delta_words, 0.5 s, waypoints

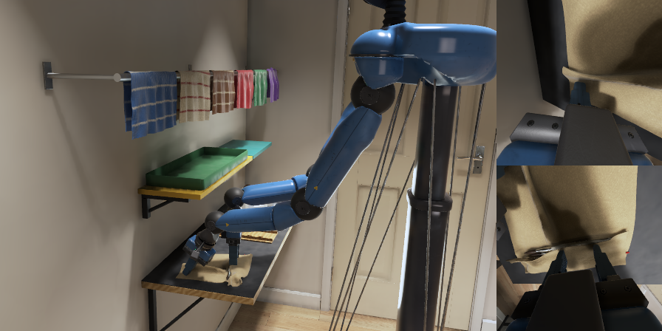R -40 671 1475, 0 100 0, 6 0 100, 52. L -199 692 1411, -46 87 19, 79 50 -34, 0. Base. Camera 1468, 0 22 98, 100 -2 0

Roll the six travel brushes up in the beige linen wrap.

R left 1 down 7 L down 2 tipaway 0 B500500500
